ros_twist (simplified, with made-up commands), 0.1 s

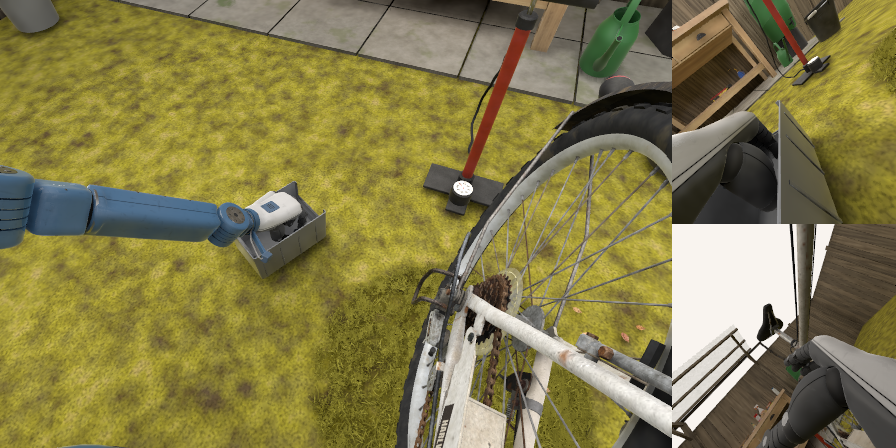R 473 -111 777, 25 93 28, 90 -33 28, 136, tips 21 -16 175, 30 149 177, 6 149 178, -18 150 173, -40 147 146. L 647 673 31, 19 13 -97, -88 -43 -22, 13, tips 21 -42 176, 22 -91 178, 9 -62 105, -14 -57 94, -30 -55 84. Camera 544 34 976, 20 54 -82, 93 -37 -2

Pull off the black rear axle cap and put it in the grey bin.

right_twist: {linear: {x: 0.003, y: 0.006, z: -0.002}, angular: {x: 0.00, y: 0.00, z: 0.00}}
right_gripper: {position: 0.136}
right_thumb: {thumb_x: 0.000, thumb_y: 0.000, thumb_z: 0.000}
right_index: {index_x: 0.000, index_y: 0.000, index_z: 0.000}
right_middle: {middle_x: 0.000, middle_y: 0.000, middle_z: 0.000}
right_ring: {ring_x: 0.000, ring_y: 0.000, ring_z: 0.000}
right_little: {little_x: 0.000, little_y: 0.000, little_z: 0.000}
left_twist: {linear: {x: 0.001, y: 0.002, z: 0.119}, angular: {x: 0.00, y: 0.00, z: 0.00}}
left_gripper: {position: 0.026}
left_thumb: {thumb_x: 0.000, thumb_y: 0.000, thumb_z: 0.000}
left_index: {index_x: 0.000, index_y: 0.000, index_z: 0.000}
left_middle: {middle_x: 0.000, middle_y: 0.000, middle_z: 0.000}
left_ring: {ring_x: 0.000, ring_y: 0.000, ring_z: 0.000}
left_little: {little_x: 0.000, little_y: 0.000, little_z: 0.000}
